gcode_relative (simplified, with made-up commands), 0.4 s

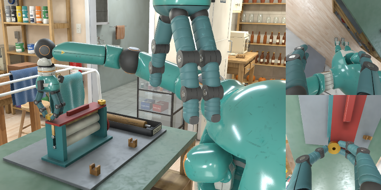R 492 -549 1054, 0 0 -100, -81 59 0, 23, tips 0 -20 144, 12 20 146, -12 20 146. L 316 195 1326, 0 0 -100, 0 -100 0, 126, tips 0 75 145, 12 -74 147, -12 -74 147. Base. Camera 449 521 1416, -26 -93 -27, -96 27 1

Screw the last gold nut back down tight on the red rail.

T1 G91 G1 X-1.1 Y-0.9 Z-0.2 A0.2 B0.2 C-50.9 S8.2
